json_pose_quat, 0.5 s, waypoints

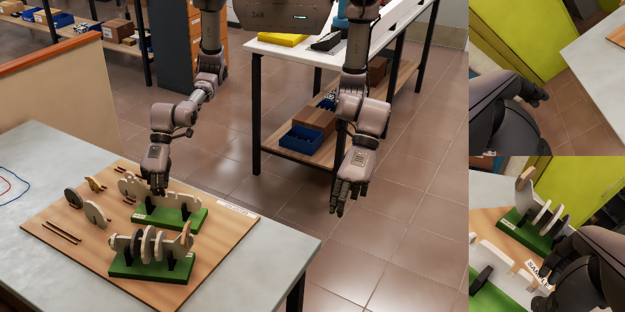R 393 -289 127, 8 0 -100, 99 6 8, 25, tips 15 27 124, 22 67 125, 5 66 125, -11 40 62, -27 38 56. L 445 241 231, 5 -1 -100, -96 26 -5, 96, tips 15 12 123, 26 -105 124, 5 -106 125, -11 -40 66, -27 -38 60. Base. Camera 1378 227 983, -79 -23 -56, -26 96 -3
{"right": {"position": [0.393, -0.289, 0.127], "rotation": [0.028, 0.684, 0.728, 0.029], "gripper": 0.025, "thumb": [0.015, 0.027, 0.124], "index": [0.022, 0.067, 0.125], "middle": [0.005, 0.066, 0.125], "ring": [-0.011, 0.040, 0.062], "little": [-0.027, 0.038, 0.056]}, "left": {"position": [0.445, 0.241, 0.231], "rotation": [0.015, -0.609, 0.793, -0.019], "gripper": 0.096, "thumb": [0.015, 0.012, 0.123], "index": [0.026, -0.105, 0.124], "middle": [0.005, -0.106, 0.125], "ring": [-0.011, -0.040, 0.066], "little": [-0.027, -0.038, 0.060]}, "base": [0.000, 0.000, 0.000]}

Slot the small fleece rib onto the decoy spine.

{"right": {"position": [0.315, -0.339, 0.140], "rotation": [0.024, 0.731, 0.682, 0.022], "gripper": 0.024, "thumb": [0.015, 0.026, 0.124], "ring": [-0.011, 0.040, 0.066], "little": [-0.027, 0.038, 0.059]}, "left": {"ring": [-0.011, -0.039, 0.067]}}
